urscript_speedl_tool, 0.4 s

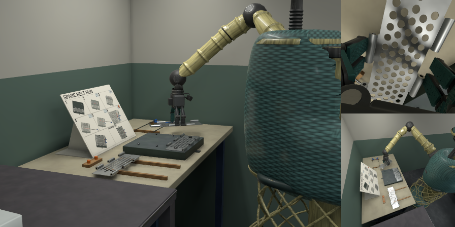R 37 426 2034, 0 100 0, 22 0 -98, 99. Base. Camera 1348, 0 18 98, 100 0 0

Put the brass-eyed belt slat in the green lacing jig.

speedl(in_tool([-0.035, 0.077, -0.001, -0.02, 0.00, 0.71]), a=5)
rq_move(51)
set_base([0.000, 0.000, 0.000])
